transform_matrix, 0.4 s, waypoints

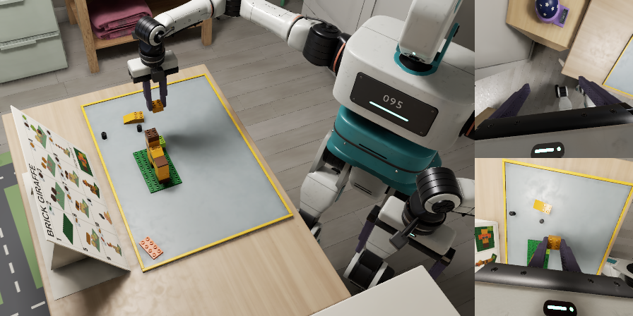R 322 -601 136, 0 0 -100, -88 48 0, 31. L 475 180 284, 0 0 -100, 0 -100 0, 128. Base. Camera 1082 162 1193, -54 -33 -77, -58 81 6
right matrix: -0.479 -0.878 0.005 0.322 -0.878 0.479 0.000 -0.601 -0.002 -0.004 -1.000 0.136; gripper: 0.031
left matrix: 1.000 0.001 0.000 0.475 0.001 -1.000 0.000 0.180 0.000 0.000 -1.000 0.284; gripper: 0.128
base: 0.000 0.000 0.000

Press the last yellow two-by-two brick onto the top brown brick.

right matrix: -0.478 -0.878 0.004 0.390 -0.878 0.478 -0.002 -0.552 0.000 -0.005 -1.000 0.180; gripper: 0.020
base: 0.000 0.000 0.001
